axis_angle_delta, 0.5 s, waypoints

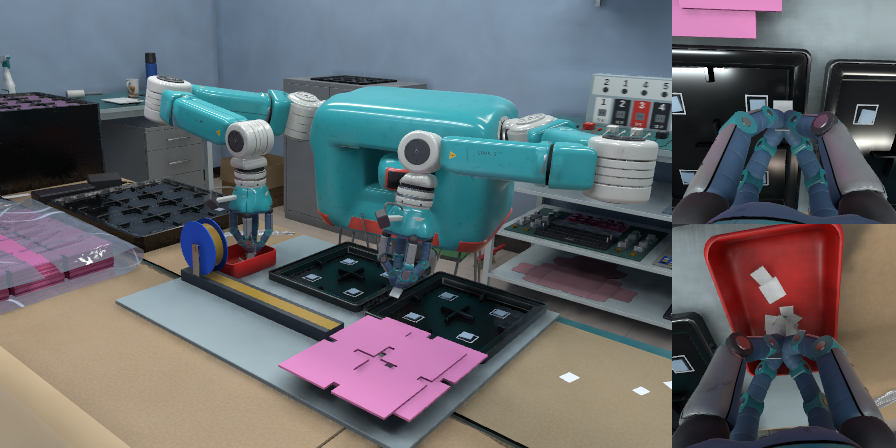R 395 -175 799, 0 -1 -100, -89 -45 0, 0, tips 0 -8 122, 5 0 121, 0 5 122, -7 0 123. L 431 161 819, 20 -4 -98, 59 -79 16, 0, tips 0 6 123, 7 0 122, 0 -7 122, -7 0 122. Base. Camera 1293 535 1219, -82 -48 -31, -51 86 2

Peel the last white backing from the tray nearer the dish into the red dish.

right position: 0.0 0.0 1.0; rotation: -0.08 -1.00 -0.04 1.2; gripper: 2.1; thumb: 0.0 -0.9 0.1; index: 1.3 0.0 0.2; middle: 0.0 1.3 0.1; ring: -1.1 0.0 0.0
left position: -0.8 -14.4 0.0; rotation: -0.97 -0.23 -0.12 8.0; thumb: 0.0 -1.1 -0.6; index: -1.4 0.2 -0.9; middle: 0.0 1.1 -0.6; ring: 1.4 0.2 -0.9
base: 0.0 0.0 -0.1
